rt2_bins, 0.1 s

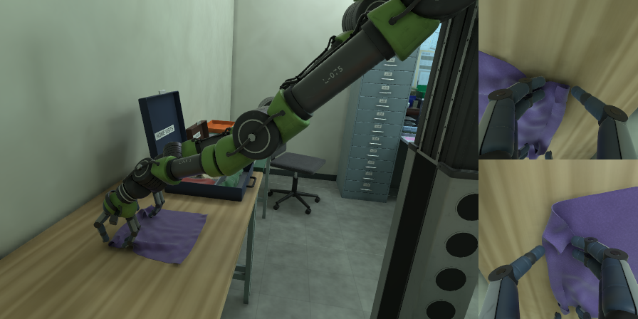R 748 -105 852, 21 -1 -98, -98 3 -21, 41, tips 0 -29 145, 12 28 146, -12 29 147. L 744 82 852, 20 0 -98, 96 21 19, 39, tips 0 29 145, 12 -28 146, -12 -28 146. Base. Camera 291 768 1356, 14 -94 -31, -99 -16 5

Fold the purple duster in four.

0 129 128 129 128 128 128 173 128 128 128 128 128 128 128 128 128 128 129 130 128 128 128 173 128 128 128 128 128 128 128 128 128 128 128 128
